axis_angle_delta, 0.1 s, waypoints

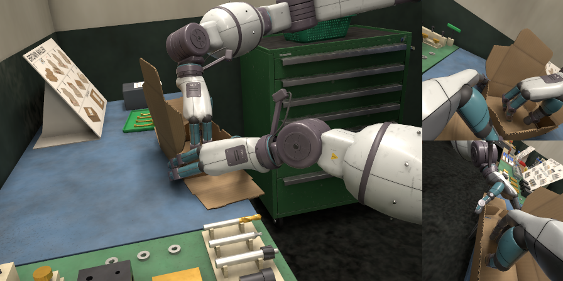R 854 -17 878, -1 -17 -99, 9 98 -17, 38, tips 21 29 154, 30 88 154, 5 87 154. L 850 85 884, 25 -84 -49, -96 -29 0, 119, tips 21 25 146, 29 -140 147, 6 -140 149. Base. Camera 867 851 1243, -3 -92 -38, -99 7 -9

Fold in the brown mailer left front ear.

right position: -0.5 -1.4 -0.1; rotation: -0.20 0.37 -0.91 1.1; gripper: 3.8; thumb: 0.0 0.0 -0.1; index: 0.0 0.0 0.1; middle: 0.1 0.1 0.0
left position: -0.4 -1.2 -0.1; rotation: 0.06 0.01 1.00 1.5; thumb: 0.0 -0.1 0.0; index: 0.1 0.2 0.1; middle: 0.0 0.0 -0.1
base: 0.5 0.0 0.7
